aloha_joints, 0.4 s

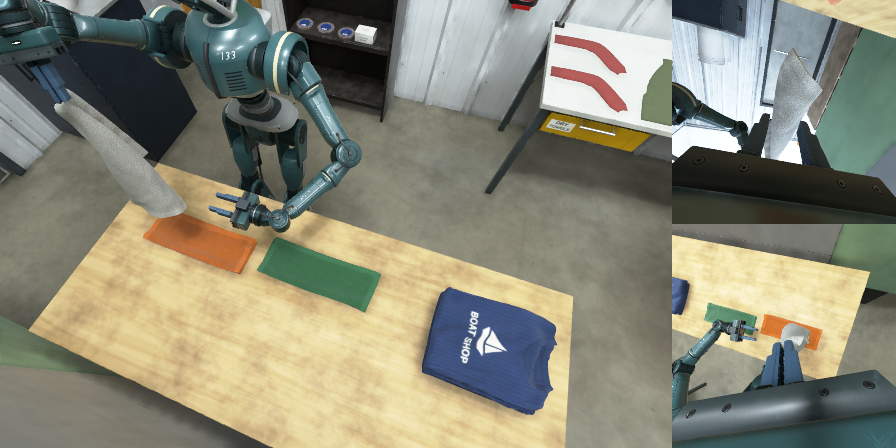R joints 123 19 -69 62 -79 108 24, 507 -89 1448, 32 25 -91, 48 -88 -8, 4. L joints 32 47 -46 86 -25 60 79, 466 122 1060, 7 -99 9, 100 7 0, 39. Torso joints 494. Base. Camera 835 686 1936, -43 -19 -88, -35 93 -3
[0.556, 0.824, -0.805, 1.509, -0.441, 1.054, 1.380, 0.35, 2.145, 0.335, -1.209, 1.075, -1.384, 1.877, 0.418, 0.03, 0.494, 0.000, 0.000, 0.000]

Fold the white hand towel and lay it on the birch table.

[0.557, 0.825, -0.805, 1.511, -0.441, 1.053, 1.382, 0.35, 2.196, 0.365, -1.284, 1.113, -1.268, 1.870, 0.430, 0.02, 0.493, 0.000, 0.000, 0.000]
